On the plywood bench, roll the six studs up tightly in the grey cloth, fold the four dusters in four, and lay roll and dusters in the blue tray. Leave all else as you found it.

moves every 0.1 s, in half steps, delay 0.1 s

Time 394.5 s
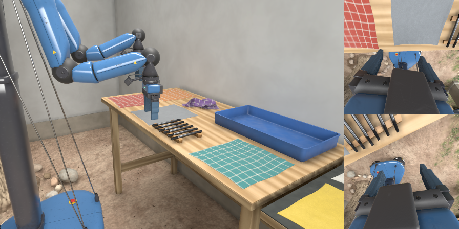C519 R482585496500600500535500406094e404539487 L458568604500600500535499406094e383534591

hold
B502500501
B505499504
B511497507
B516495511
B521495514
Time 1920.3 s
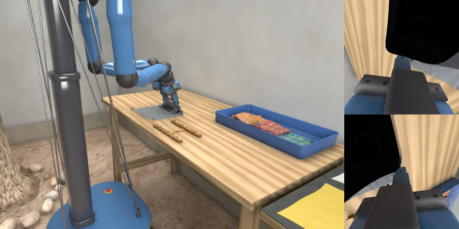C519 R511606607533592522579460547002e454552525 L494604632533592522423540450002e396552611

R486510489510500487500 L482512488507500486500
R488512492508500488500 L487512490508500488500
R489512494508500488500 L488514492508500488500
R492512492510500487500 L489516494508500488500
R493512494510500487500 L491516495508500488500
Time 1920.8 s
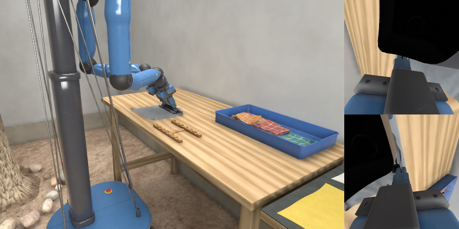C519 R507609604544585529573447543002e449552515 L490608629544585529429553454002e385552610

R494512496508500488500 L494514496508500488500
R497512497506500489500 L494514496508500488500
R498510496506500489500 L497514497508500488500
R497510499506500489500 L497512499507500490500
R497508499507500490500 L497510499505500491500
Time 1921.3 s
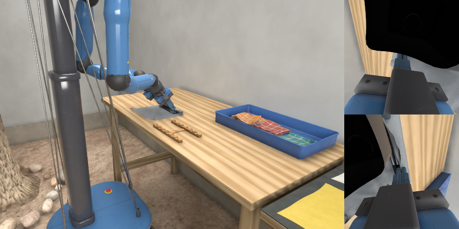C519 R506612604553577535567436539002e448552510 L488612628553577535435564458002e379551611

R499506498506500493500 L499508498505502491500
R500504500504500494500 L500506500506502493500
R500504500504500494500 L500506500504500494500
R500502500504500494500 L500504500502500495500
R500500500 L500502500503500497500
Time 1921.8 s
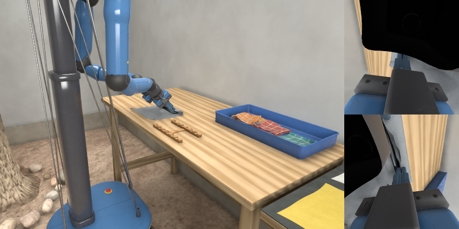C519 R506614603558572538562430536002e447551508 L488614628559572538440570461002e377551611

R500500500501500497500
hold
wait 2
R499500498500500500511 L500500500500500500511
hold
R500500500
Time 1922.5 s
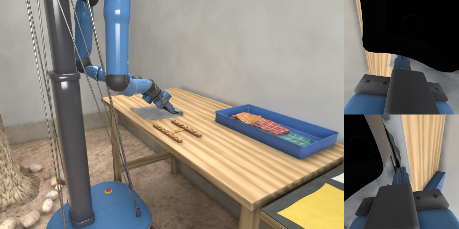C519 R506614604560570539561429535002e447551507 L488615628559571538440571462002e377551612

hold
hold
hold
hold
hold
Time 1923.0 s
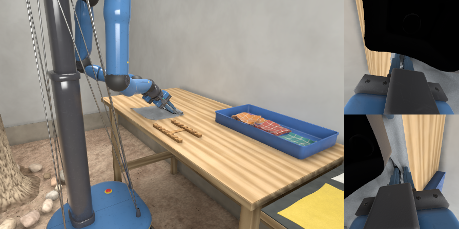C519 R506614603560570539561429535013e447551507 L488615628559571538440571462013e377551612

hold
hold
R500500500499500503500 L500500500498500501500
R497500499496500506500 L499500498497500503500
R497500499493500510500 L497500499493500510500
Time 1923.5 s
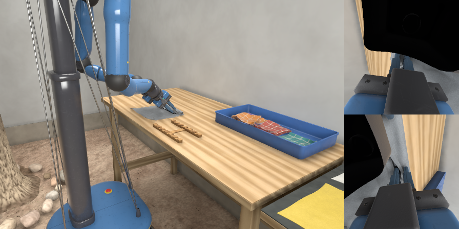C519 R506614603559571539561430536013e447551508 L488615628559571538440570461013e377551612

R497500497489500516500 L497500499489500516500
R497502497487500521500 L497502499487498521500
R494504496484500524500 L497502497484500524500
R493504494483500525500 L495502498483500527500
R493502494482500528500 L495502498483500527500
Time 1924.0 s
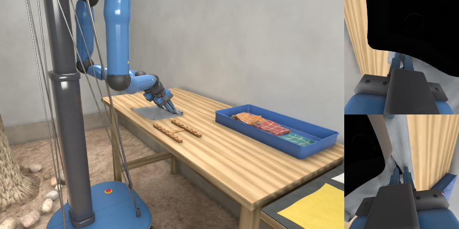C519 R505615603547583531571444542013e448552512 L487615627547583530430556455013e381551610

R491502495483500527500 L494502496483500527500
R491502495484500524500 L493502494484500524500
R491504495485500522500 L493502494485500522500
R490504493488500518500 L490504493488500518500
R487504490489500516500 L488504492490500517500
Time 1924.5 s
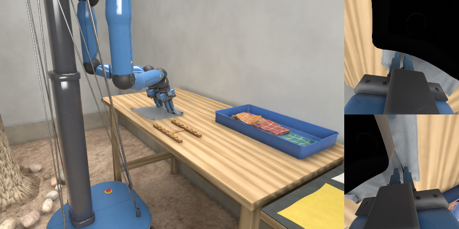C519 R503616601525595517582469549013e452552520 L486616626526595516420530448013e391552610

R485502491491500515500 L486504493491498515500
R483500490490500513500 L485500491492500512500
R481496486491500510500 L482496488494500511500
R478492485495500509500 L481492486493500510500
R477490486496500506500 L479490487494500507500
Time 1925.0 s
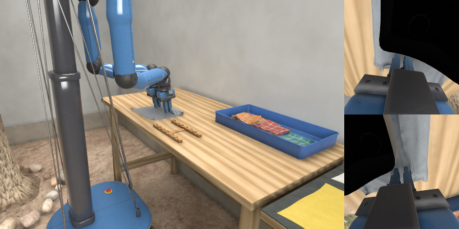C519 R498616598513599508585485551013e453552523 L482616624513599508417515446013e395552610

R474492485496500506500 L477490486496500506500
R473492483496500506500 L473492483498500505500
R472492482495500504503 L471494484498500505503
R469492483497500503500 L470494482495498504500
R466494482498498505505 L470494481497498503505
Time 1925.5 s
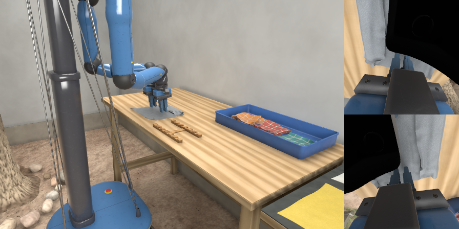C519 R491613594507600505585491552013e451552520 L475614620507600505416509446013e391552610

R466494482498498505500 L466494482498500505500
R463494481497498503503 L466492482498500505507
R462494484497496503500 L466494482497500503500
R464494483497496503503 L465494480497500503504
R465494485497498503500 L466496482497498503500
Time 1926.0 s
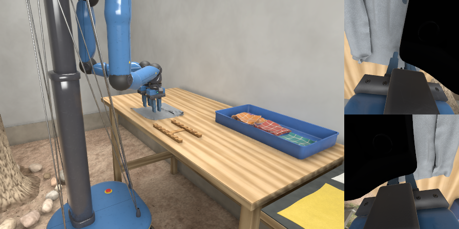C519 R481612589504600503584496554021e449552514 L466612615503600502416504445021e384552610

R465494485497498503503 L467496484497498503503
R467496484499496503500 L469496483
R470496487499496503503 L469496485
R474496490 L473496488499500503500
R476498491499498503500 L478498490499500503504
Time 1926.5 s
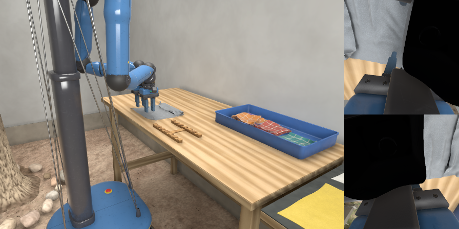C519 R472610585501600501583499556030e448551508 L457611610501600501417501444028e376551611

R482498493 L483498492
R487498495 L489498494
L495500498
R499500498500498500503
L500500500
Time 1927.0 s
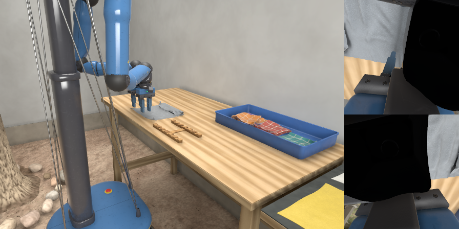C519 R468610583500600500582500557030e448551506 L453611608500600500417500444032e373550611

R500500500500500500500
hold
R501500502500500500503
hold
hold
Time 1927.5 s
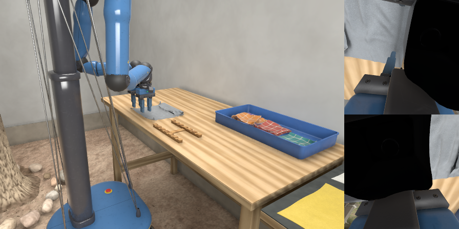C519 R468610583500600500582500557033e448551506 L453611608500600500417500444032e373550611

hold
R497508499 L499508498
R497518499502500499497 L501516497
R497524499501500497500 L501522497501502497500
R497526499501500497500 L501526497
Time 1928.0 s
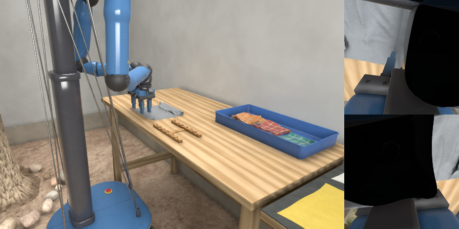C519 R468613583501600501582499557033e448551506 L453613608500600500417500445032e373550611

R497524499 L498524496501502497500
R497520499502500499500 L499520498
R500514500 L500514500
R501508502 L500510500
R500506500 L500506500
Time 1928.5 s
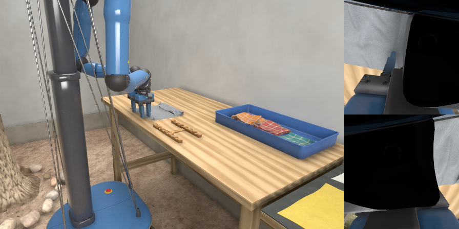C519 R467618583502600502582498558030e448551505 L453619607502600501416502446032e372550612

R500504500499500498496 L500504500502500499495
R503502501501500497500 L501502502
R503500503502500499491 L503502501501500497490
R503500503502500499500 L505502502
R506500504501500497496 L509502505501500497487
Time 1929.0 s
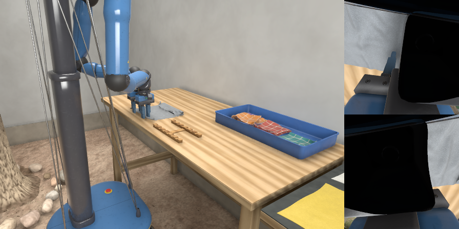C519 R467619583503600502582496557021e448551505 L453619607503600502416503446023e372550612

R506500504501500497494 L509502505
R506500504502500499493 L507502506502500499492
R506500504 L506502504
R503500503500500500495 L503502503502500499495
R503500503500500500495 L504502505502500499495
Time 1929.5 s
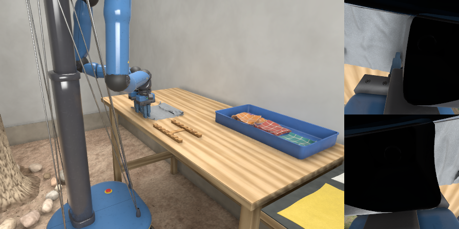C519 R469619584504600504582495557004e448551505 L455619608504600503416505446003e373550612

R505500502 L504502505
R505500502 L503502503
hold
hold
hold
hold
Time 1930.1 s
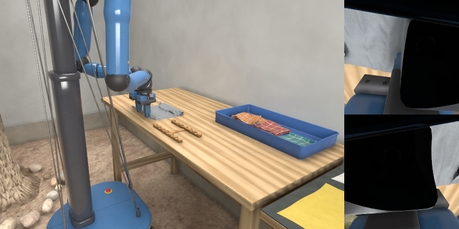C519 R470619585504600504582495557002e448551506 L456619609504600503416505446002e374550611

hold
R500496500499500498500 L498496501
R500490500501500497500 L498490501501500497500
R500480500503500497500 L498482501503500497500
R500472500502500495500 L500472500503500497500
R501462502504500494500 L503462501504500494500
